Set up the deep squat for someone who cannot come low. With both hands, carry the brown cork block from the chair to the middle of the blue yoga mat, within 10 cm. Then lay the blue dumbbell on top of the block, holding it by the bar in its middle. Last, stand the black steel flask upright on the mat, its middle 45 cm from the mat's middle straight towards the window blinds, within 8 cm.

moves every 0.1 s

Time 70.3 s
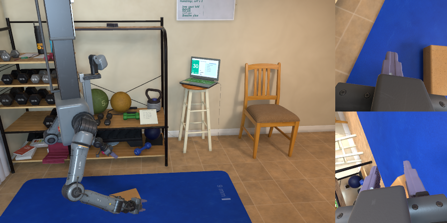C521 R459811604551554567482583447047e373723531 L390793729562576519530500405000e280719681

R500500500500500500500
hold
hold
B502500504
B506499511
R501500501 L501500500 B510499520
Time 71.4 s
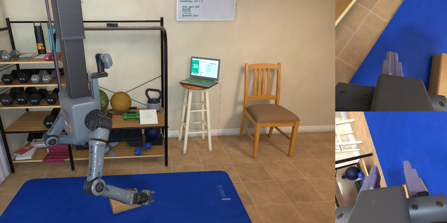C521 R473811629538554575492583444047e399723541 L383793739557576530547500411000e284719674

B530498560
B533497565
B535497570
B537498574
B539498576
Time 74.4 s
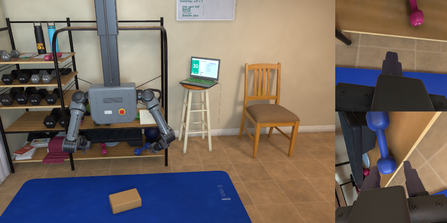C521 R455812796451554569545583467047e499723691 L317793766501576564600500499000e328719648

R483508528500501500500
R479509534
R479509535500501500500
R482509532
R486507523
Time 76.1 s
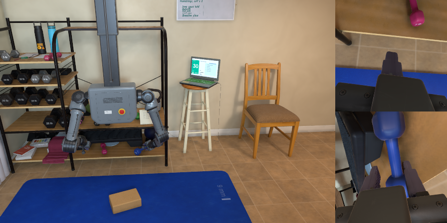C521 R442817817452554569545583466047e487732710 L316793766501576565600500499000e328719648

R494507506
R490513511500501500500
R488514514500501501500
R488514514
R490512514500501500500
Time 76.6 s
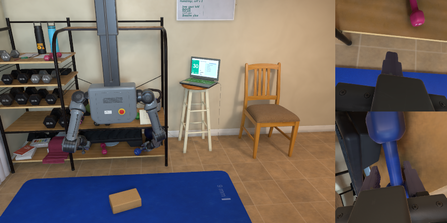C521 R437823823453553570544583466047e480734719 L316793766500576565600500499000e328719648

R492511513
R493510512
R494508510
R496505506
R496503505500500500460
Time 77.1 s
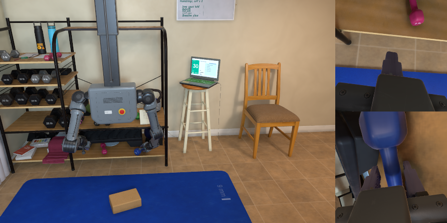C521 R434827827454554570543583465045e475734727 L317793766501577564600500499000e328719648

R496503505500500500460
R496503505500500500460
hold
R497500503501500500468
hold
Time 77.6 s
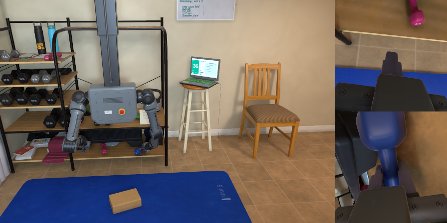C521 R433828828454554570544583465028e474734729 L317793766501576564600500499000e328719648

hold
hold
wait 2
R498488502
R499477499
R503469491
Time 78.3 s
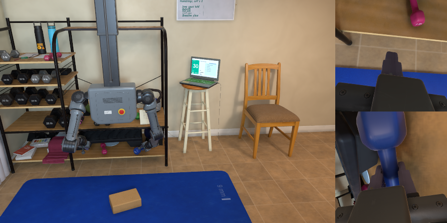C521 R433824826454556569544582463028e476735725 L316793766500576564600500499000e328719648

R510471481
R517474468e523495457
R517478463e522493458
R513485469e516493468
R508489479e510495479
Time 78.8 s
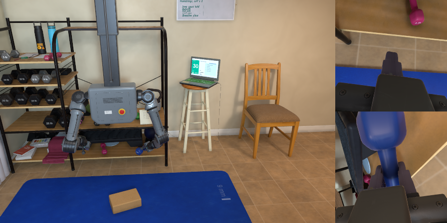C521 R441816808454556569545582464028e486731703 L317793765501577564600500499000e328719648

R502490494e505498490
Re501500499
hold
hold
hold
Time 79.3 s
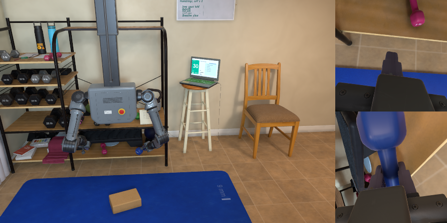C521 R440815808454555570544582464028e487731701 L316793766500576565600500499000e328719648

hold
R502495500
R502495502502500501500
hold
R502494503
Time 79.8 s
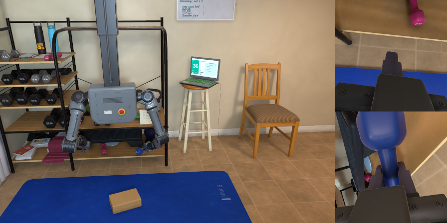C521 R441815807454554570544583465028e487731700 L316793766500576564600500499000e328719648

hold
hold
B498501499
B492504497
B485507494
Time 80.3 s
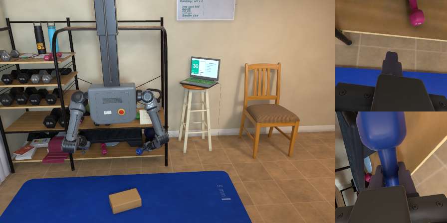C521 R441815806454554571544583465028e487731699 L316793765501576565600500499000e328719647

B477511490
B469515487
B462519484
B457522482
B452524480
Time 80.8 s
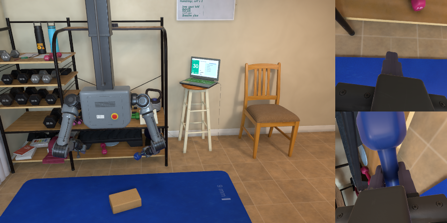C521 R440815781459554573542583462028e480731675 L313793748505577564600500493000e318719632

R500495501 B447527478
B444529476
B442530475
B441530475
B440530475
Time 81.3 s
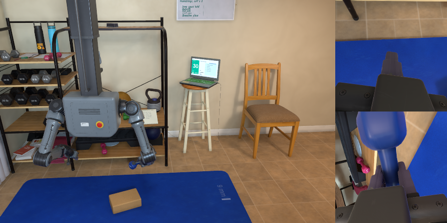C521 R434815743466554577538583458028e465731634 L305793722511577563599500483000e300719606

B440530475
B442530475
B445528476
R501494503501500501500 B449526478
R502494504 B453523481
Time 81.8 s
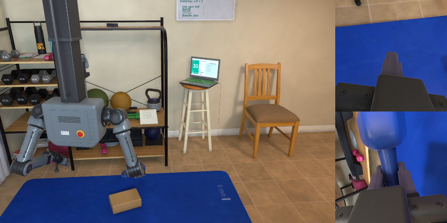C521 R425815706472554579533583455028e446731595 L295793698516577562597500474000e279719583

B459521483
B465518485
B472514488
B479510491
B487506495
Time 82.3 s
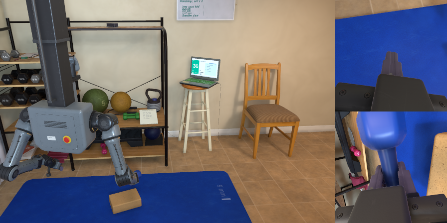C521 R419815688476554581531583453028e434731574 L288793685519577561595500470000e266719570

hold
hold
hold
hold
hold
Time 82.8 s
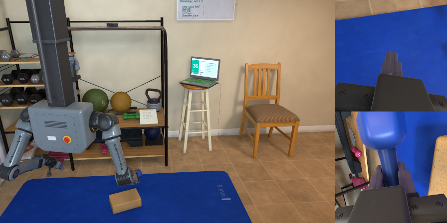C521 R421815690477554581531583454028e433731573 L289793687520576562595500470000e265719570

hold
hold
hold
hold
R500500492501503500500
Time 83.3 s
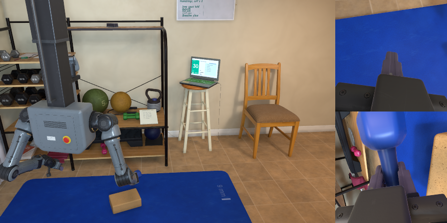C521 R420815688477554581531583453028e433731573 L289793686520576561595500470000e265719569

R495507478501507500500
R489514464500510501500
R487517459500512501500
R489517464501511501500
R493515475501508501500
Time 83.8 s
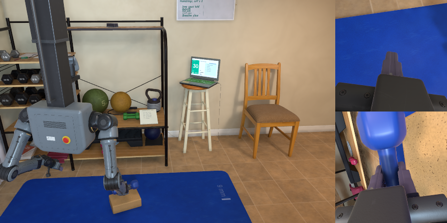C521 R414826669493554584521583448028e419730563 L288793685519577561595500470000e265719569

R498511488501505500500
R501509495
R502509498501501500500
R500511498
R499511498
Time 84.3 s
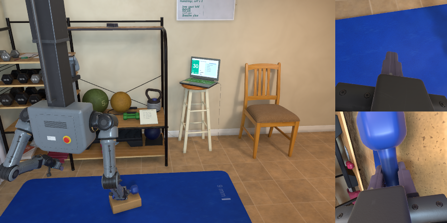C521 R414834667497555584519583447028e415732566 L289793686520576561595500470000e265719570

R499509498
R501503500
hold
hold
hold
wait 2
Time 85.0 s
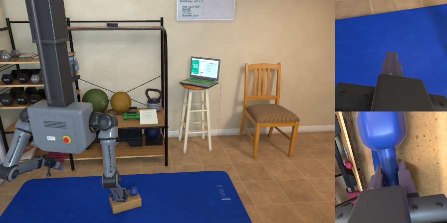C521 R414837667497554584519583448028e415732569 L289793686520576561595500470000e265719570

R502502502499500500513
hold
hold
hold
hold
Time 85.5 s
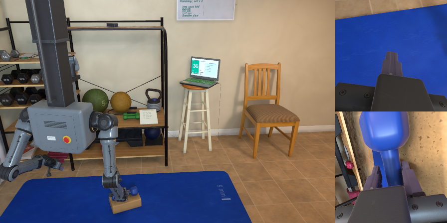C521 R414836668496554584519583448040e415732569 L289793686520576561595500470000e265719570

hold
R501503496
R501498491
R501492484
R501486477
